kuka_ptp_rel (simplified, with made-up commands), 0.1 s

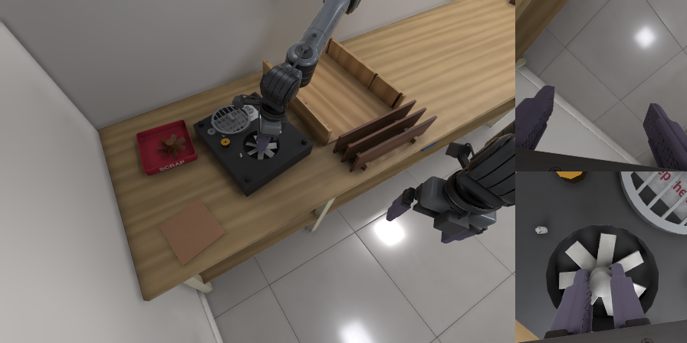R joints -15 8 4 98 9 -78 -127, 360 -370 59, 10 -19 -98, -89 -45 0, 23. L joints 15 -7 -24 82 -3 -99 28, 483 35 162, 0 0 -100, 0 100 0, 94. Torso joints 639. Base. Camera 764 -181 628, -46 -23 -85, -43 90 -1

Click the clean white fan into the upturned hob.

R: PTP_REL {A1 0.15, A2 -0.04, A3 -0.08, A4 -0.64, A5 -0.06, A6 0.50, A7 0.12}
R: GRIP(0.0)
